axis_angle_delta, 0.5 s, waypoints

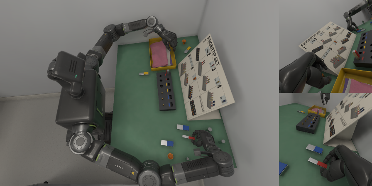R 589 -231 17, -35 13 -93, 33 95 1, 8, tips 15 30 124, 15 63 125, 6 44 74, -10 40 66, -21 39 59. L 576 341 123, 29 -33 -90, -59 68 -44, 11, tips 15 -28 125, 15 -65 126, 6 -43 74, -10 -40 66, -22 -39 59. Base. Camera 394 -324 846, -9 46 -89, 99 -9 -14

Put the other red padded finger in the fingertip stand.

right gripper: 0.0; thumb: 0.1 1.0 -0.2; index: 0.2 -1.1 -0.2; middle: 0.0 0.0 -0.1; ring: 0.0 0.0 0.0; little: 0.0 0.0 0.0
left position: 0.0 0.0 0.0; gripper: 1.1; thumb: 0.0 0.1 0.0; index: 0.0 -0.1 0.0; middle: 0.0 0.0 0.0; ring: 0.0 0.0 0.0; little: 0.0 0.0 0.0
base: 0.0 0.0 0.0
